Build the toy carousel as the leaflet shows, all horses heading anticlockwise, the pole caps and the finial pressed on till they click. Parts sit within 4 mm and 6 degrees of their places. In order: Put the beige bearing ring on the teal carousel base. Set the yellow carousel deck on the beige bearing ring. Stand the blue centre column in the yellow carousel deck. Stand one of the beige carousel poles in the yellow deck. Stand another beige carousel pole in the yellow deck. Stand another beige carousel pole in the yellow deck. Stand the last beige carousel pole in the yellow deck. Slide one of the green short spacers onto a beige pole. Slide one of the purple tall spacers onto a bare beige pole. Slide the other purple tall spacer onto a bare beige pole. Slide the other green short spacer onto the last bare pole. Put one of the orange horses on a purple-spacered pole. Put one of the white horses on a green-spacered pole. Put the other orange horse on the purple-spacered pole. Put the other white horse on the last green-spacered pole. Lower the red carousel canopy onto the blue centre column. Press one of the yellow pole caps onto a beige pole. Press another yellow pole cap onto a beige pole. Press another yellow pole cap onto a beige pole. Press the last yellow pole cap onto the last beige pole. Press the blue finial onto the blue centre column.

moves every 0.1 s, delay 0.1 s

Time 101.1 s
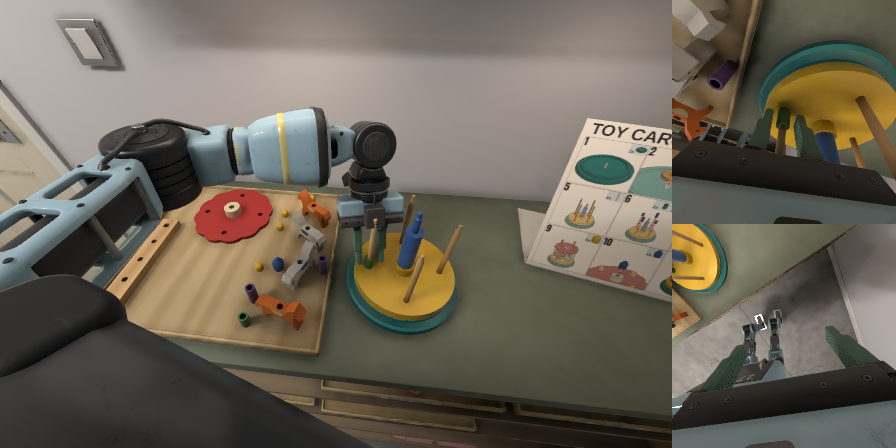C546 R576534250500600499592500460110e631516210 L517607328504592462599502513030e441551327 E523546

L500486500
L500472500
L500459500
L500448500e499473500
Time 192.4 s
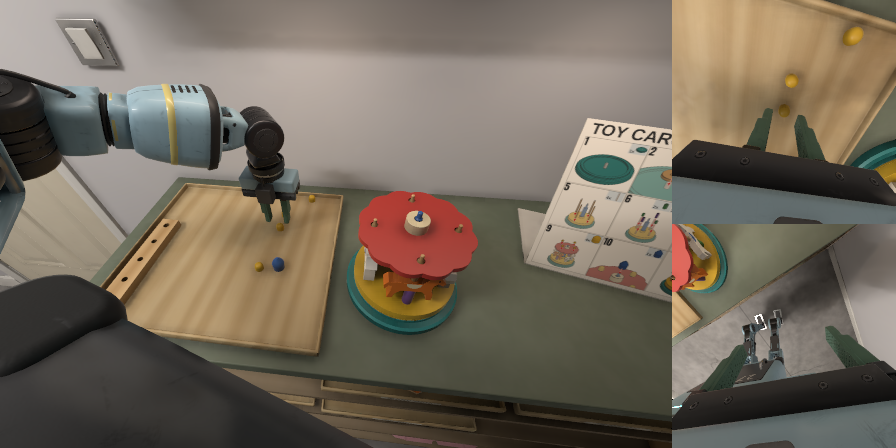C546 R576534250500600499592500460110e631516210 L467614362499600500599501486032e407534321 E523546

L500514499e503505502
L500514500e503506502
L500510500e502503501
L500506500
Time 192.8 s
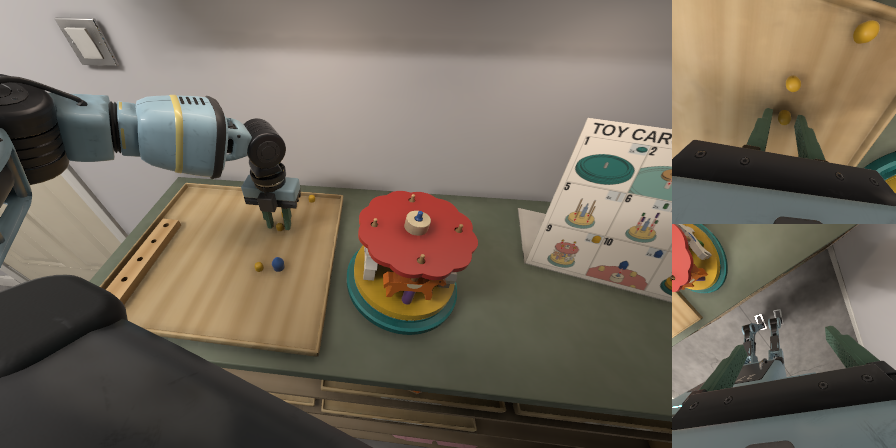C546 R576534250500600499592500460110e631515210 L467620362499600499599501486032e408536322 E523546

hold
hold
L500500500500500500476
hold
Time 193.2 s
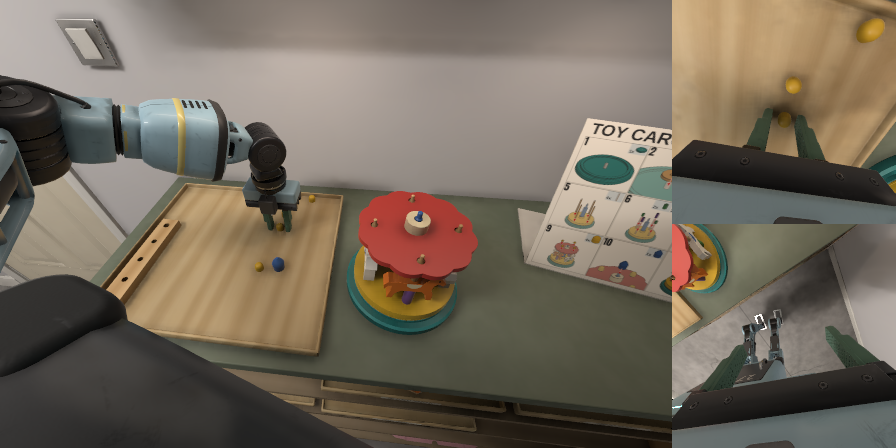C546 R576534250500600499592500460110e631516210 L467620362499600499599501486027e408536322 E523546

hold
hold
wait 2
L500493500
L501485499
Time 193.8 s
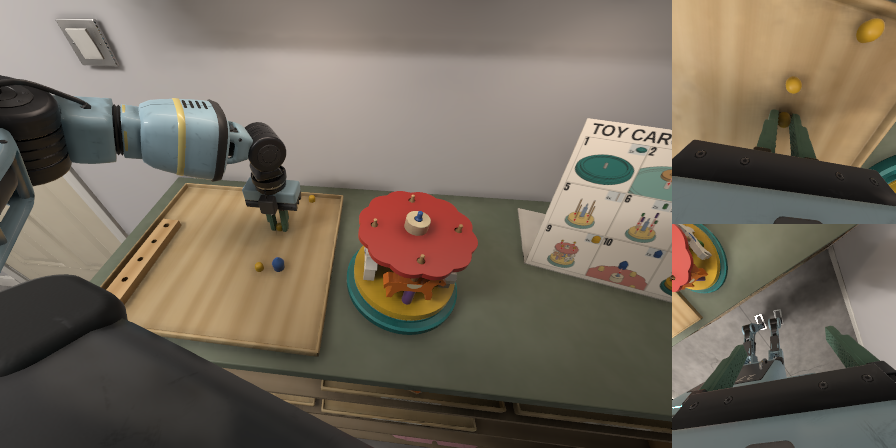C546 R576534250500600499592500460110e631516210 L467620362499600499599501486017e408536322 E523546

L505475496
L512468492
L521463487
L530462481e514479502
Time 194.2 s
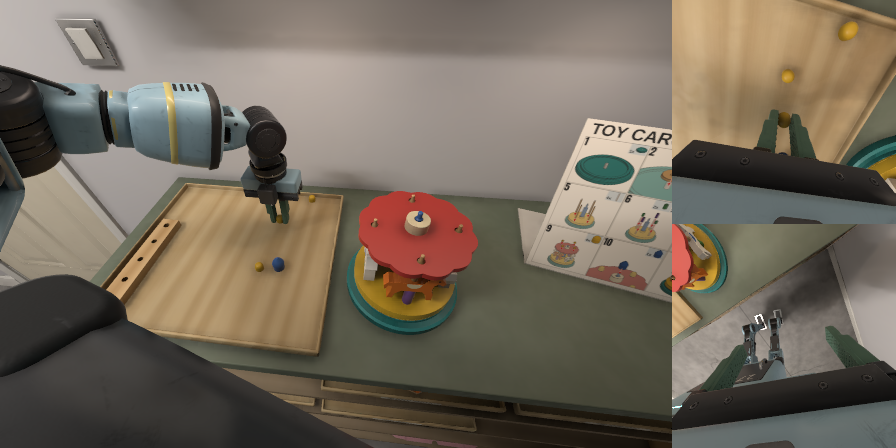C546 R576534250500600499592500460110e631516210 L471608359499600500599501486017e408530321 E523546

L537463476e520477502
L540466473e523480503
L542467472e526482503
L542467472e529481502
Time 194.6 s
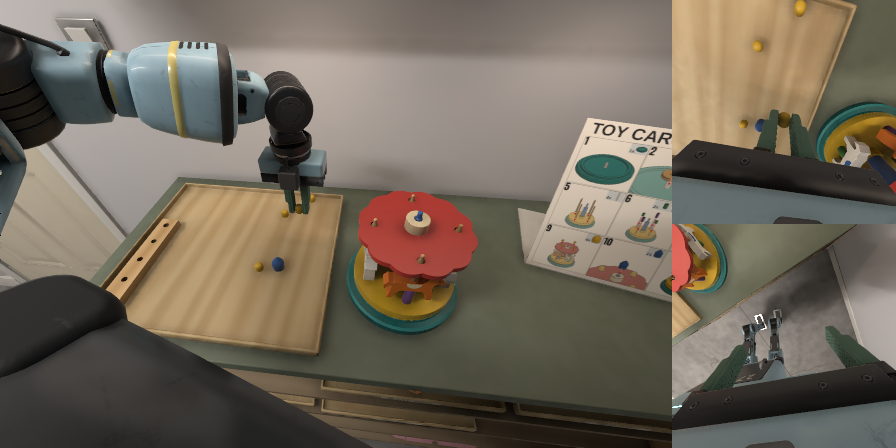C546 R576534250500600499592500460110e631515210 L487593349499600500599501486017e418521322 E523546

L541468472e530480500
L541468473e532479498
L540470474
L537475476500499500500
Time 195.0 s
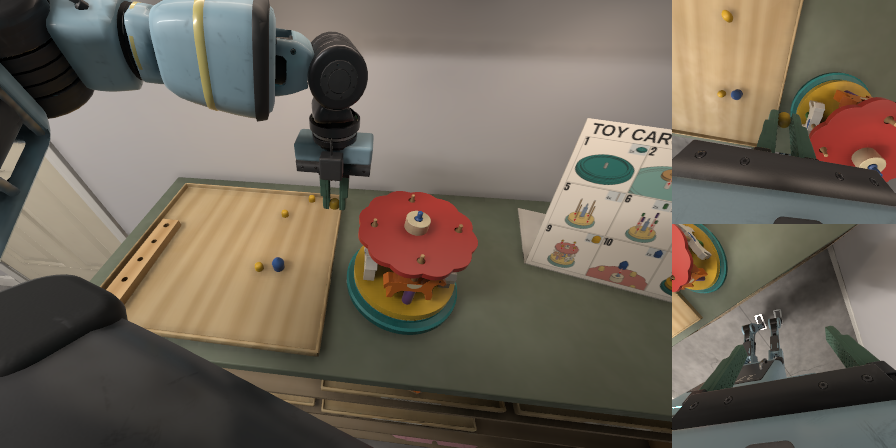C546 R576534250500600499592500460110e631515210 L505578337499600500599501486017e432512321 E523546

L530485481
L522495486
L512503492
L504507497
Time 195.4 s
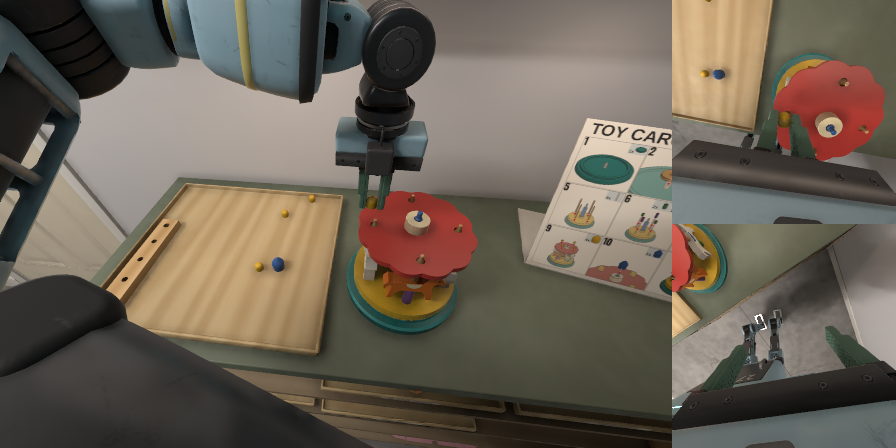C546 R576534250500600499592500460110e631516210 L516573329499600500599501487017e441510321 E523546

hold
hold
L500500500
hold
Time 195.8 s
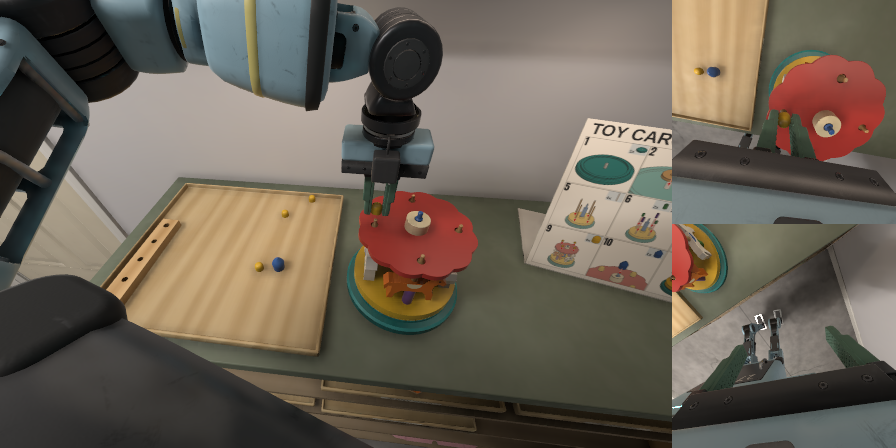C546 R576534250500600499592500460110e631516210 L517575329499600500599501487017e441511321 E523546

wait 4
L500501499
L500503498
L500504498
L500504498
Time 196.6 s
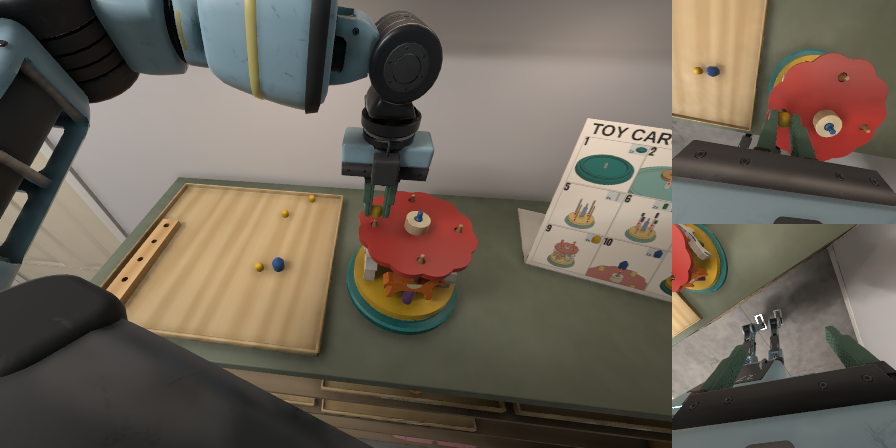C546 R576534250500600499592500460110e631516210 L517576328499600500599501487017e441511321 E523546

L500505498
L500505499
L500505500
L500505500e500500500
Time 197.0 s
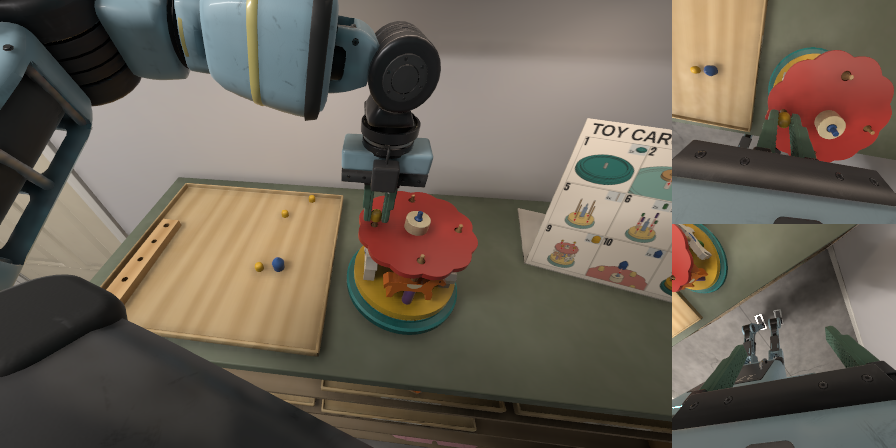C546 R576534250500600499592500460110e631516210 L517578327499600500599501487017e441512321 E523546

L500505500e500500500
L500505500
L500505500
L500505500
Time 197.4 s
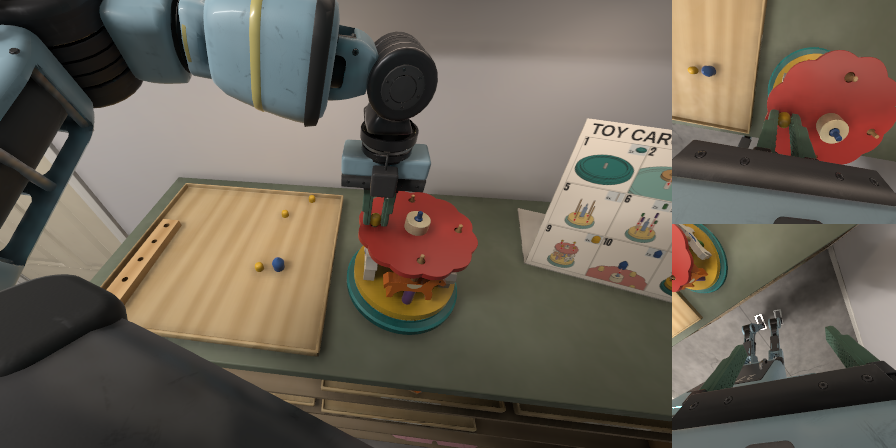C546 R576534250500600499592500460110e631516210 L517580328499600500599501487017e441513322 E523546

L500504500
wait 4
L500500500
hold
hold
hold
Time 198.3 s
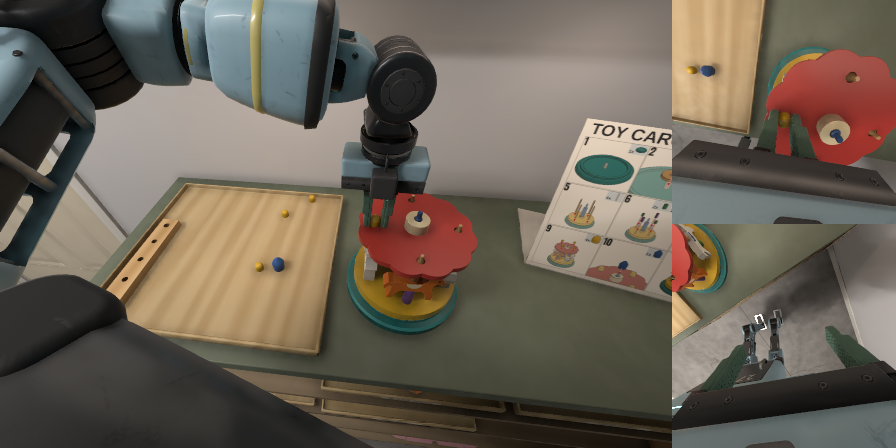C546 R576534250500600499592500460110e631516210 L517580327499600500599501487017e441513322 E523546

L500501500500500500515
L500501500500500500513
hold
hold
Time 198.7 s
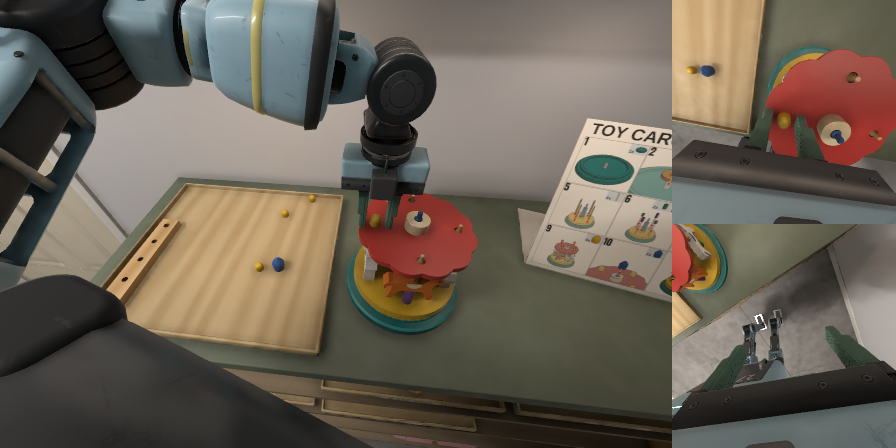C546 R576534250500600499592500460110e631516210 L517581327499600500599501487030e441513322 E523546

L500497500
L500492500
L499486501
L495480504
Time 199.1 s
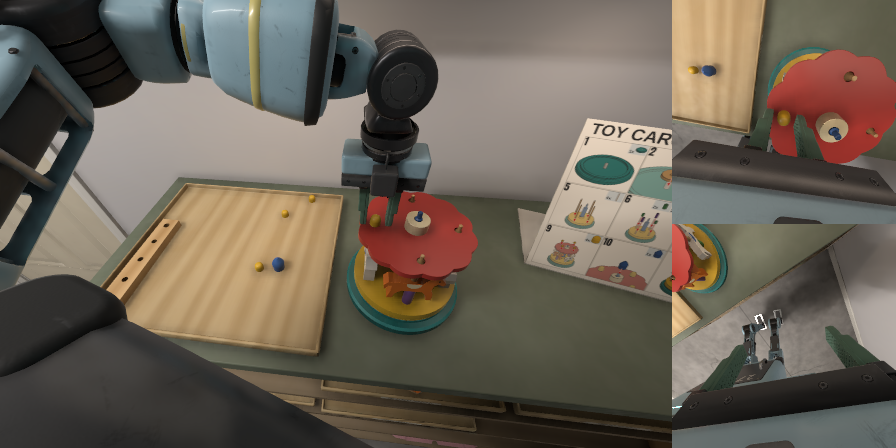C546 R576534250500600499592500460110e631516210 L517577328499600500599501487030e441512321 E523546

L490481510499500500503
L482491517
L474506524e479504501
L468522531
